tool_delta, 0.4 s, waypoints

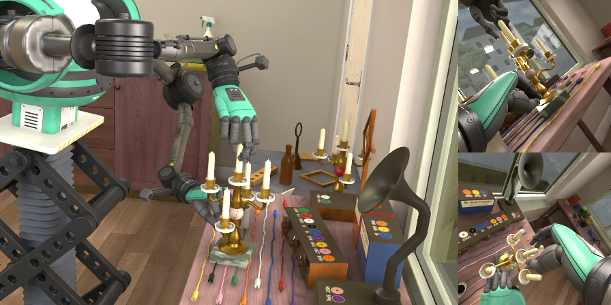R 46 384 1143, 0 100 0, 44 0 -90, 31, tips 15 24 124, 24 70 125, 6 70 125, -10 40 66, -21 39 60. L 24 587 1181, 53 64 -56, -44 77 46, 0, tips 15 -43 124, 23 -49 125, 6 -49 125, -10 -40 65, -21 -39 59. Base. Camera 703, 2 32 95, 100 -6 0

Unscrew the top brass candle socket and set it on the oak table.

R500500542500500500501t500500500i500500500m500500500r500500500l500500500 L499507507500499499500t502480489i498510495m498509495r500500496l501499496 B500499500
